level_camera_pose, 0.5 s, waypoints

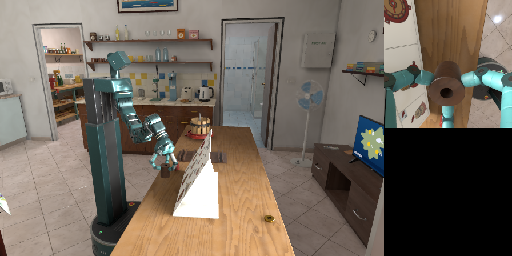R -135 520 1076, 0 100 -1, -80 0 60, 43, tips 0 -31 138, 26 15 135, -25 15 135. Base. Camera 635, 0 28 96, 100 0 0
R466630519500600499420500560043t500500500i500500500m500500500 B500500500

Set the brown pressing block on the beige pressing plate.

R489617559500600494407502537029t500516493i480488488m519488488
